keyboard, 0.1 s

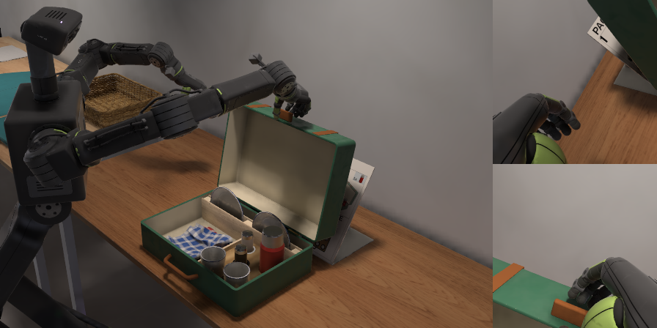R 110 627 1532, -21 90 39, 72 -13 68, 36, tips 15 21 125, 21 72 126, 4 72 125, -13 72 122, -28 74 109. L -162 747 1827, 0 100 1, -98 0 -21, 50, tips 15 -14 124, 21 -79 125, 4 -80 125, -13 -80 121, -28 -82 109. Base. Camera 1021, 0 46 89, 100 -1 0

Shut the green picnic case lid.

R> x9 thumb 0 7 0 index 0 -7 0 middle 0 -5 0 ring 0 -5 0 little 0 -5 0
